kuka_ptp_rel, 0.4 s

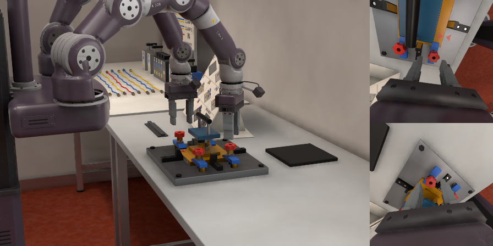R joints -17 47 22 71 -1 40 -122, 519 -48 120, 0 -1 -100, -65 -76 1, 45. L joints -7 24 40 91 -1 25 100, 426 143 123, -1 1 -100, -100 -3 1, 45. Torso joints 823. Base. Camera -137 -1584 592, 31 92 -26, 95 -32 -1

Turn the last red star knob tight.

R: PTP_REL {A1 0.04, A2 0.73, A3 -0.45, A4 -1.00, A5 0.44, A6 0.72, A7 -31.68}
L: PTP_REL {A1 -0.18, A2 -0.42, A3 0.13, A4 0.82, A5 1.30, A6 -0.57, A7 30.77}
